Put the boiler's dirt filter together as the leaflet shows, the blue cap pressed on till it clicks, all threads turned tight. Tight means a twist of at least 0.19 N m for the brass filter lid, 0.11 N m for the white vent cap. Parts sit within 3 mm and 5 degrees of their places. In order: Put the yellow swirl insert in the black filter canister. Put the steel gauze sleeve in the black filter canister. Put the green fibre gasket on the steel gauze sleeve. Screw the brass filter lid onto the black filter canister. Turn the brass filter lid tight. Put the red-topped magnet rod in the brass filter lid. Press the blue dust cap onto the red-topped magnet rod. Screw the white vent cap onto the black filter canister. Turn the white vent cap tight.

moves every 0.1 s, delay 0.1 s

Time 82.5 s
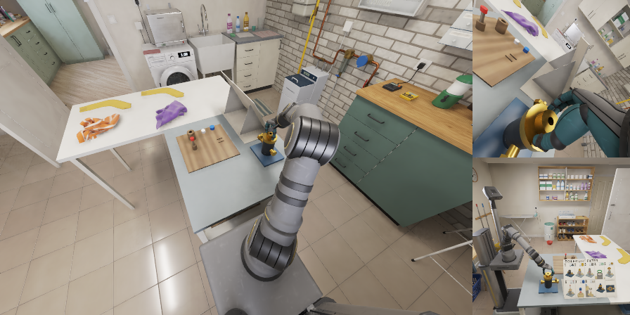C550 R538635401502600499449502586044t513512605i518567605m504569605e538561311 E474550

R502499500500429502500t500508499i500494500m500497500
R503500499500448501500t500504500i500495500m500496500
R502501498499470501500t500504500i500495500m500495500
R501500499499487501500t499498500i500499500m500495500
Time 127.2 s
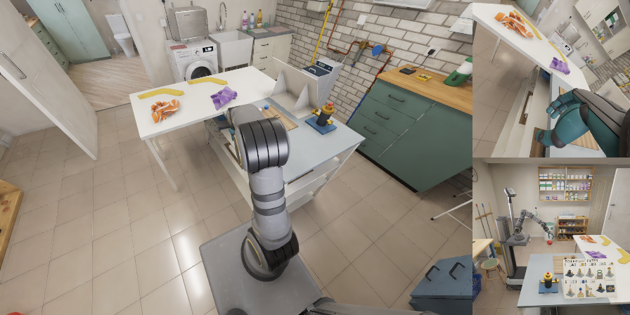C550 R491632396501600500493500600034t513516605i518563605m503563605e505551301 E474550

B526521446
B529523440
B531525434
B534526429
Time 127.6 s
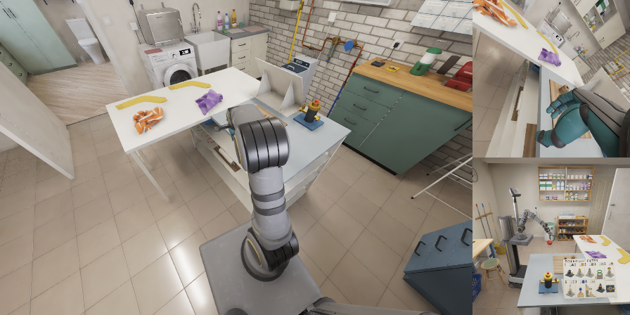C550 R491632396501600500493500600034t513516605i518563605m503563605e505551301 E474550

B536528425
B538529421
B540530417
B542531414
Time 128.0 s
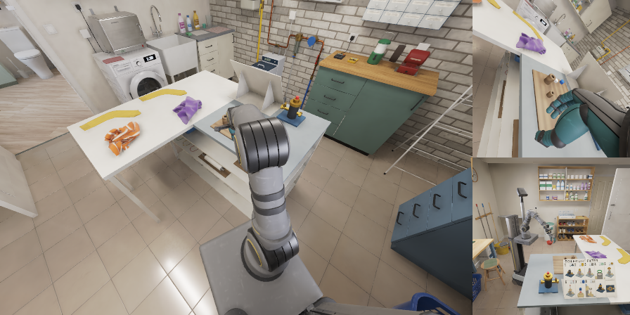C550 R491632396501600500493500600034t513516605i518563605m503563605e505551302 E474550

B543533411
B544534409
B545534408
B546534407
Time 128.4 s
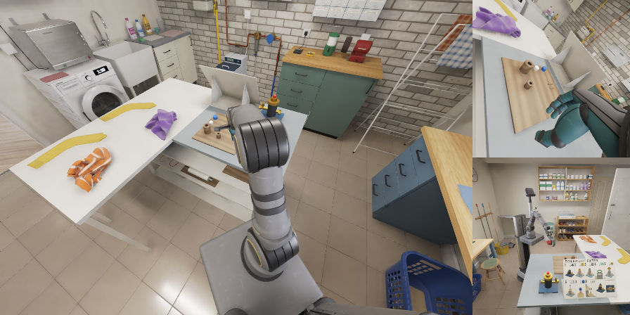C550 R491632396501600500493500600034t513516605i518563605m503563605e505551302 E474550

B546533407
B545533407
B544533409
B543533410
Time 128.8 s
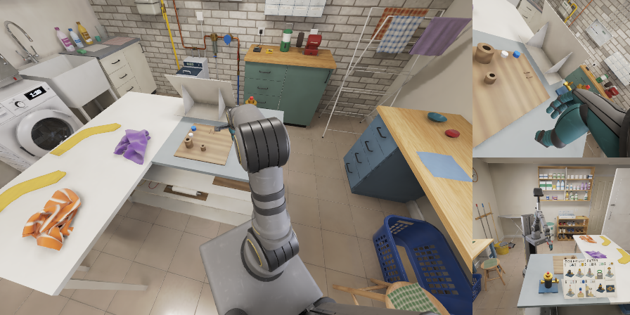C550 R491632396501600500493500600034t513516605i518563605m503563605e505551302 E474550

B543532412
B541531415
B540530419
B537529423
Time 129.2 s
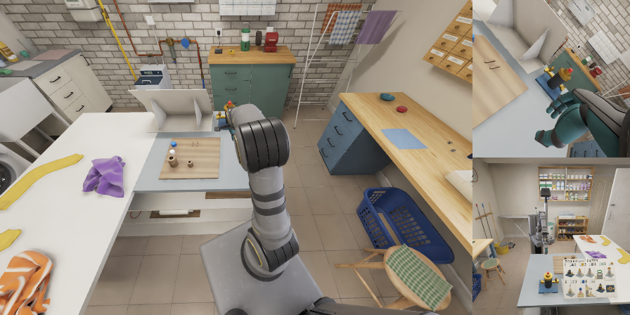C550 R491632396501600500493500600034t513516605i518563605m503563605e505551301 E474550

B535527427
B533526431
B530524437
B527522443
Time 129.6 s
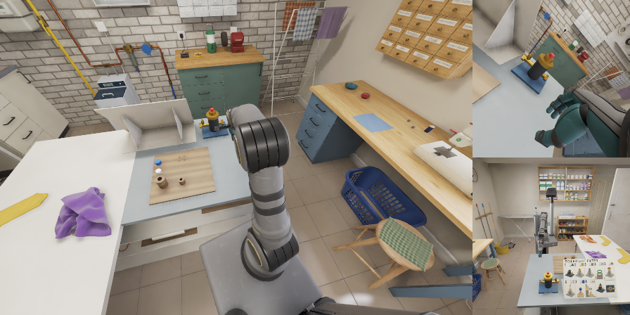C550 R491632396501600500493500600034t513516605i518563605m503563605e505551301 E474550

B524519449
B522517455
B518515462
B514512469
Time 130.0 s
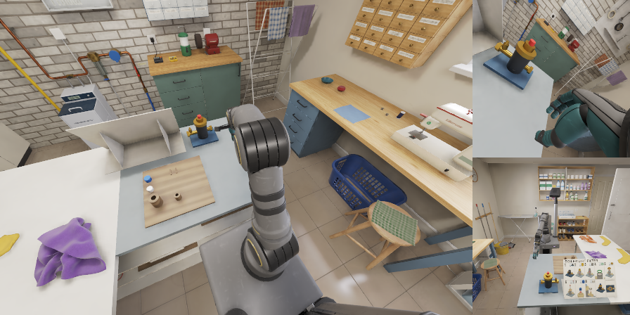C550 R491632396501600500493500600034t513516605i518563605m503563605e506551300 E474550

B511509476
B508506483
B504504490
hold
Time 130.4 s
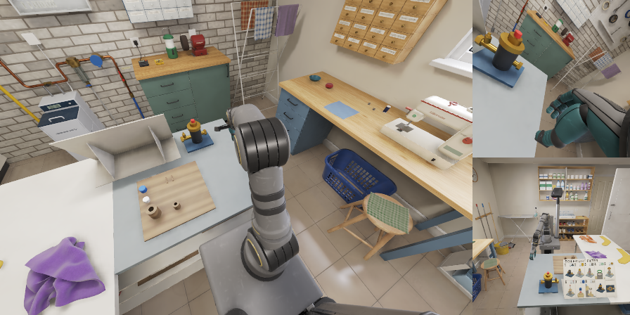C550 R491632396501600500493500600034t513516605i518563605m503563605e506551300 E474550

hold
hold
hold
hold
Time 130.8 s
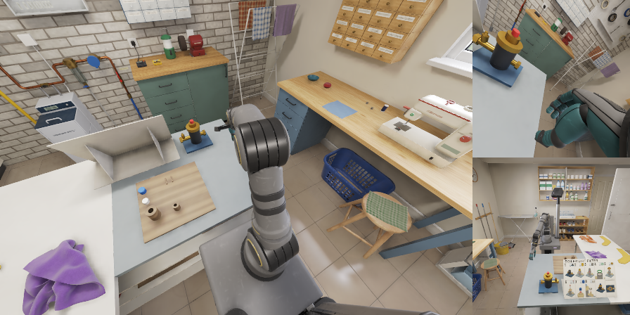C550 R491632396501600500493500600034t513516605i518563605m503563605e506551300 E474550

R491493495500496501500
R479486489500491502500t500499500i500501500m500501500
R463483480501484503500
R451485473501480504500i500501500
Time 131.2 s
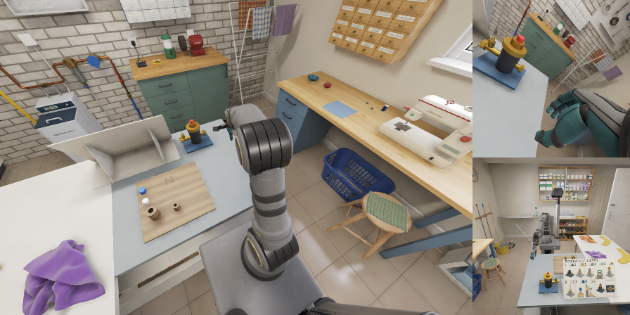C550 R485629393500600500485500599035t513516605i518563605m503563605e507550297 E474550

R442490469500478504500t500499500
R438493467500478505500
R437497467499477505500
R437499467499477505500t500499500i500501500m500501500
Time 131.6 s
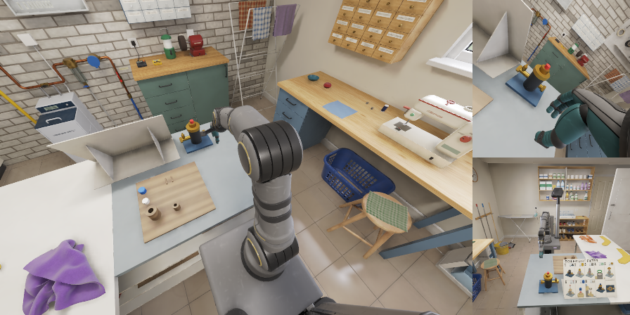C550 R466626383495600500461498592036t512515605i518564605m503564605e508548293 E474550

R438502467499477505500
R438503467498477505500
R438505467498477505500
R438507467498477504500t500499500i500501500m500501500
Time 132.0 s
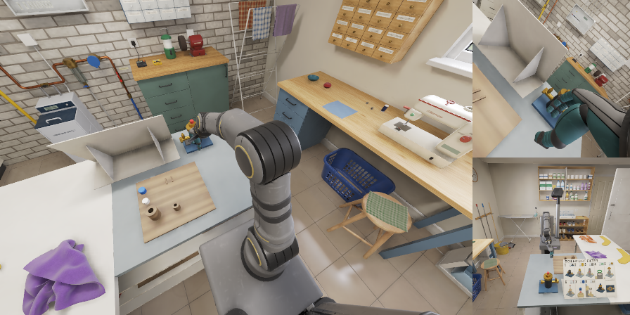C550 R446627372491600497439497579038t512514605i518564605m503565605e507549294 E474550

R438509467498477504500
R438510468498477504500t500499500i500501500
R438512468497477505500
R438514468497478505500t500499500i500501500m500501500
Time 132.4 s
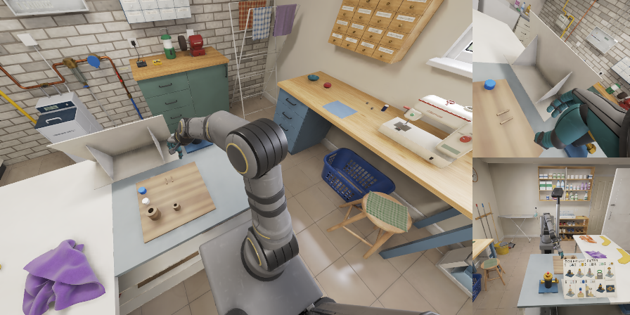C550 R425630361488599492421496561039t512514605i518565605m503565605e502552300 E474550

R439517468497478504500
R440519469497478504500
R441523470496477504500
R442527471496477504500t500499500i500501500
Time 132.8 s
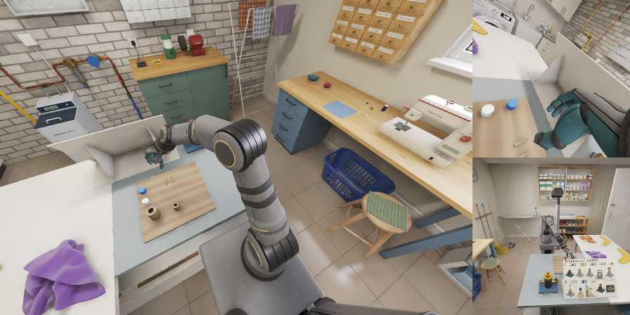C550 R406636350487598485408494540040t512513605i518566605m503566606e495559308 E474550

R446534472496477503500
R451541475496478503500m500501500
R462547481496479503500
R473548487497482502500
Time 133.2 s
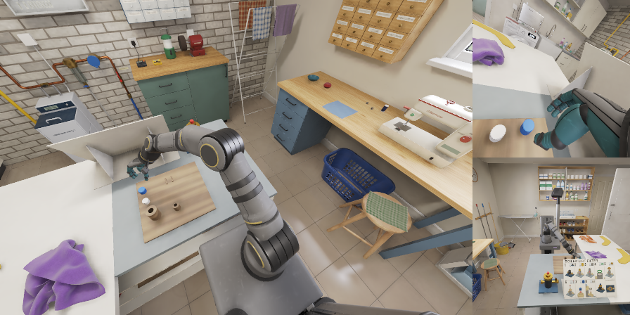C550 R389648341489597477401493515042t512512605i518567605m503567606e484574317 E474550

R486539494498488502500
R494527497
hold
R501505500
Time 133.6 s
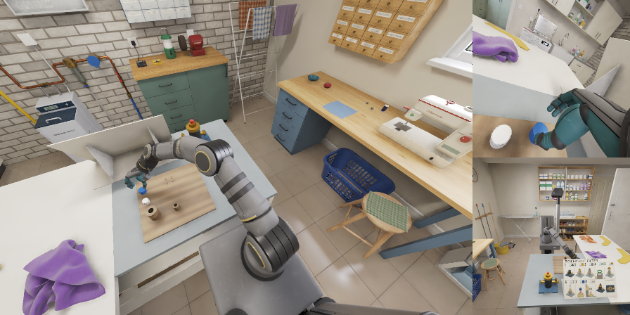C550 R385659339491596474400492505042t512512605i518567605m503567606e480585320 E474550

R501501500500500500500
hold
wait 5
R502499501
hold
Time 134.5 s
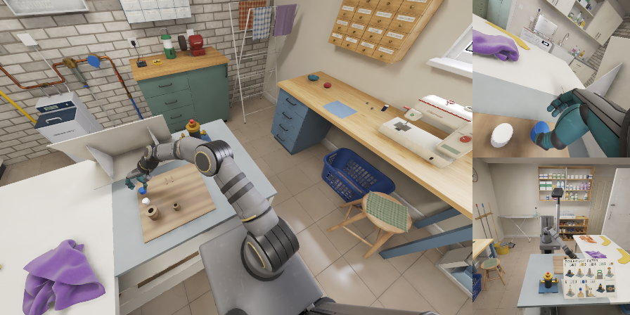C550 R385660339491596475400492505042t512512605i518567605m503567606e480585321 E474550

hold
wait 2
R501504501
R502509501t501502500i500498500m500498500
R502513502t501504499
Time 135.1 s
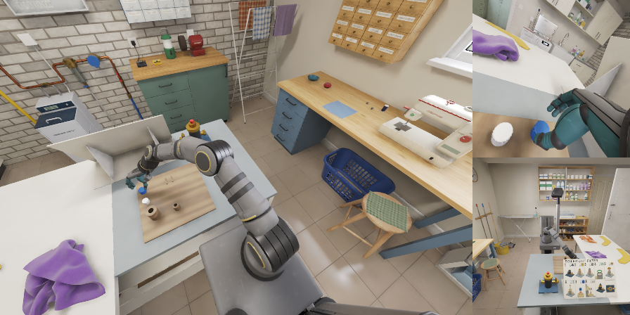C550 R386660339491596474400492505042t512512605i518567605m503567606e480585321 E474550

R502513501t500502500m500497500
R501511501t500504500i500498500
R501509501t501509499i500494499m500496499
R501506501t500504500i500496500m500495500
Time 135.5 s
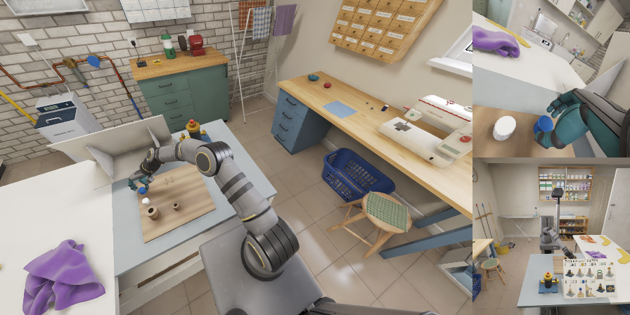C550 R386664340491596474400492505036t513516604i518564605m503564605e479588322 E474550

Rt500503500i500496500m500495500
Rt499502501i500497501m500495501
Ri500496500m500495500
R501500500t500504500i500501500m500494500
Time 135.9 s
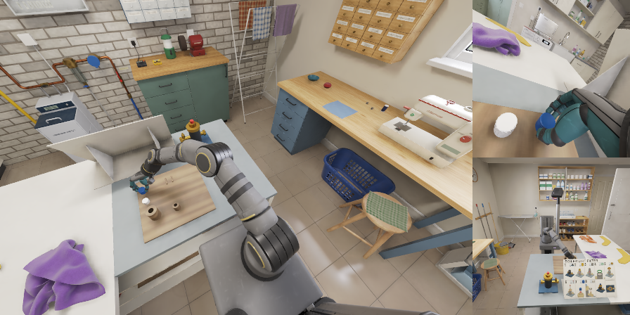C550 R386666340491596474400492505026t513520605i518560605m503559606e479588322 E474550

Rt501509498i500495499m501497499
Rt502520493i499488496m501494497
Rt503528489i499482495m501491496
Rt502526490m500490496
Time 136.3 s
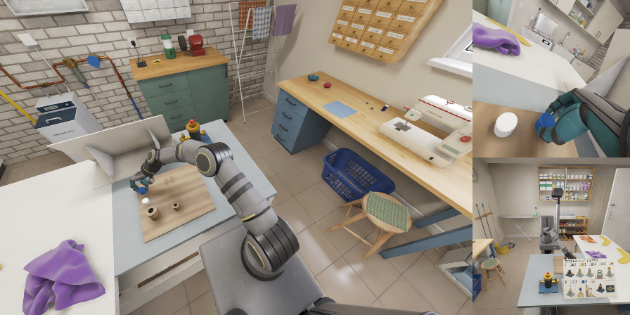C550 R386666340491596475400492505023t513523604i518558605m503558605e479588322 E474550

Rt502526490i500482495m500489496
hold
hold
R500493500t501519494i499488497m501492498
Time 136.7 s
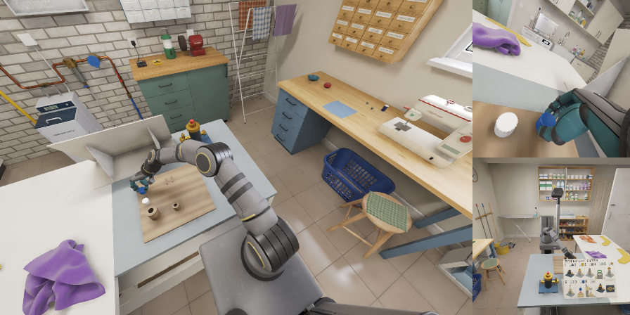C550 R386666340491596475400492505021t513523604i519557605m503557605e479588322 E474550

R501484501
R504469502500505500500
R509456504500511500500i498488496
R517446509500517500500
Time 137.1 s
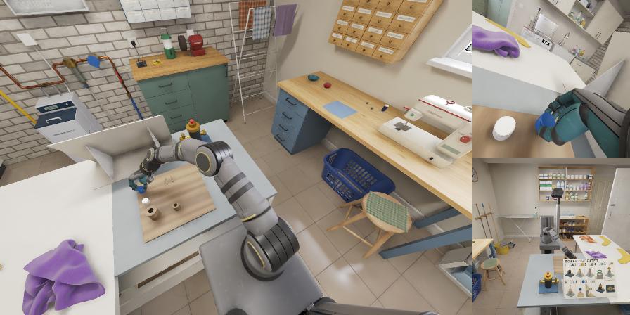C550 R386660340490596475401492507022t513523604i519557605m503557606e481582320 E474550

R525442515500520500500t502520493i499487496m500491497
R533444522500521500500t502523491i499486495m501491496
R540448528500522500500t503526490i499484495m501490496
R543454533500522500500t503527489i499483494
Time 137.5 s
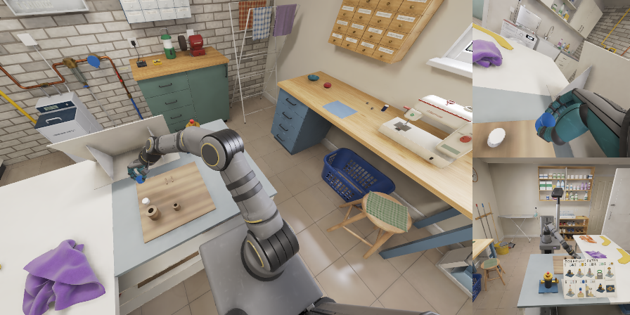C550 R394642345485596478405491529022t513523604i518557605m503557605e490566314 E474550

R545459537499522500500
R545465543499521500500
R544469546499521500500
R543473550500522499500t502520493i499488496m500492497
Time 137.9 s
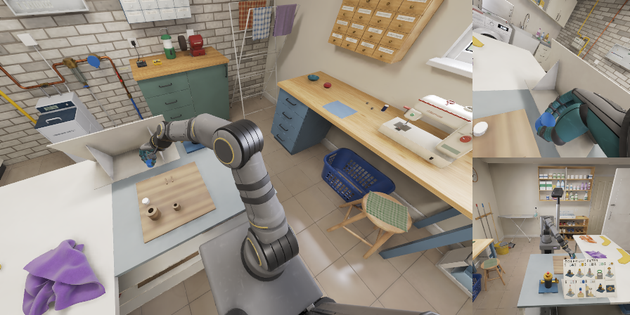C550 R408629357479596482415491551021t513523604i519557605m503557605e498558308 E474550

R541476553500522499500t501519494i499489497
R539479556500522500500
R536482559500522500500t501521493i499488496
R533485561500522500500t501519494i499489497
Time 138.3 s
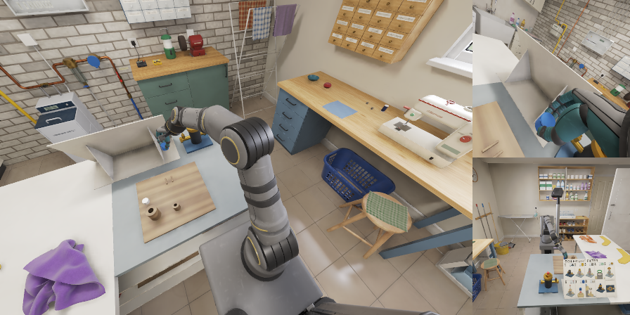C550 R421621375476596487430492570022t513522604i518557605m503557605e501557307 E474550

R530488563501522500500
R527491564501522500500t502522492i499487496
R524494566501522500500t502525491i499485496m501491497
R519497567500522500500t502527489i499483494m501490496
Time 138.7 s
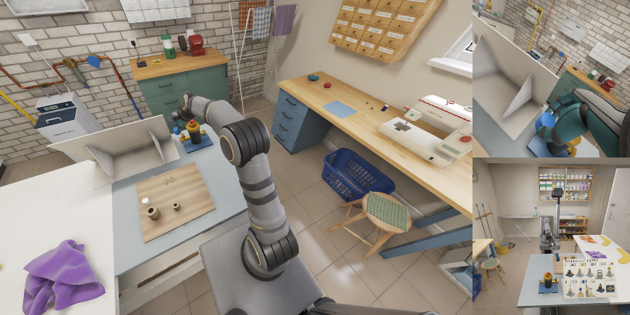C550 R430618395473596493449492586022t513523604i518557605m503557605e498561312 E474550

R515502568500522500500
R510508563500520500500
R505514553501518500500
R502516535501512500500
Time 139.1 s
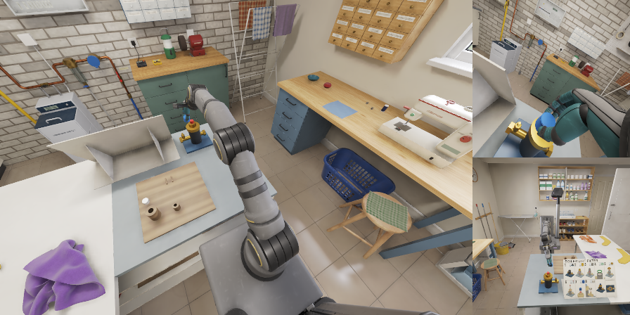C550 R435618416472596499471493595021t513523604i519557605m503557605e491577323 E474550

R500515518
R500511506
R500507501t502520493i498488496m501492497
Rt502519494i498489497
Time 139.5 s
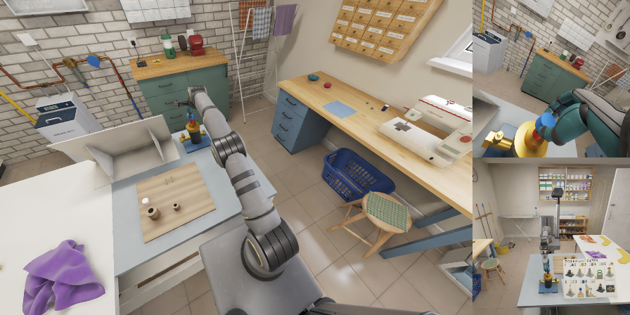C550 R435623423473596502478492597021t513523604i519557605m503557605e490583326 E474550

hold
hold
hold
hold
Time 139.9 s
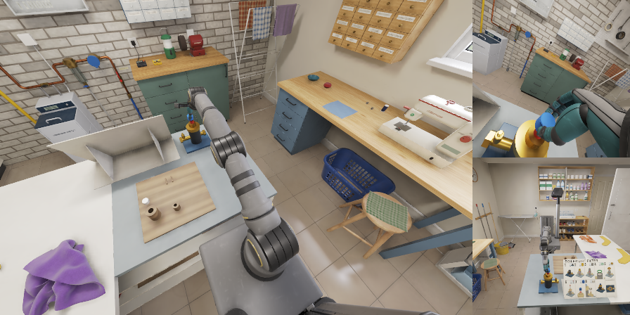C550 R435624423473596502478492597022t514522604i518557605m504557605e490583326 E474550

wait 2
R501501501499500498500
R501502501498501497500
R502503501496501496500
R502503501496500497500
R502504500497500498500
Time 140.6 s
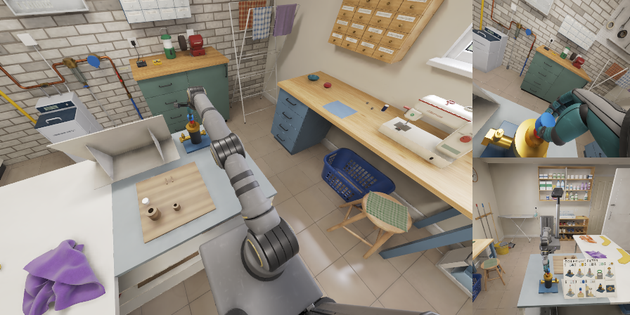C550 R435624423476597500479495598022t514522604i518557605m504557605e489588328 E474550

R501505500
R501506500
R501506500
R501506500
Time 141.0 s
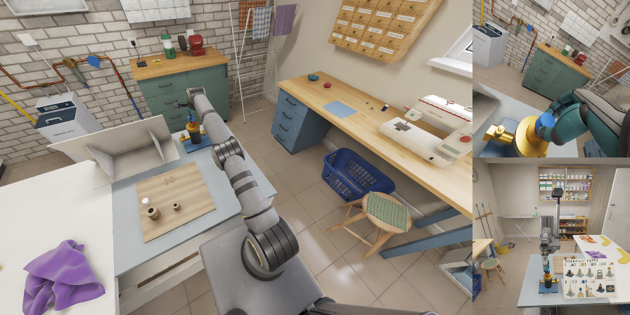C550 R436626423477597498479497598022t514522604i518557605m504557605e489590329 E474550

R501505500
hold
hold
R500500500
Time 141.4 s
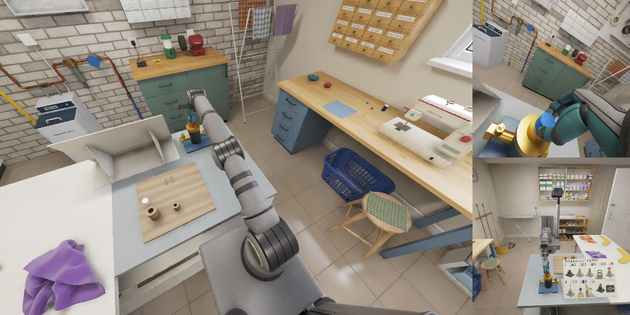C550 R436628423477597498479497598022t514522604i518557605m504557605e489589328 E474550

hold
hold
hold
R501503500
R501507500
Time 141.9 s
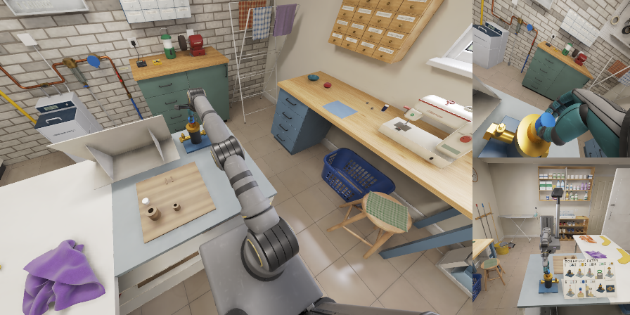C550 R436628423477597498479497598022t514522604i518557605m504557605e489589328 E474550

R501511500
R501511500
R501508500
Rt501522492i499487496m500492498
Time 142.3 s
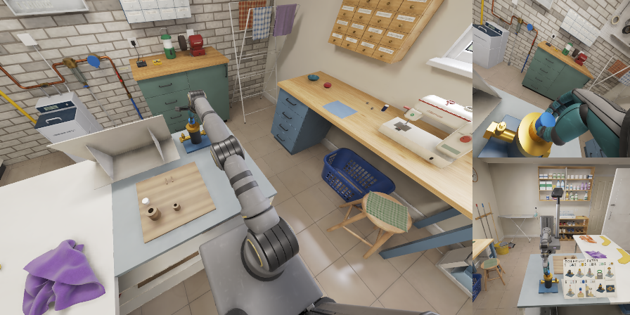C550 R436630423476597498478496598022t514522604i518557605m504557605e489588328 E474550

R501501500499500499500t501525491i499485495m500491497
R501496500t501527489i499483494
hold
R501496500
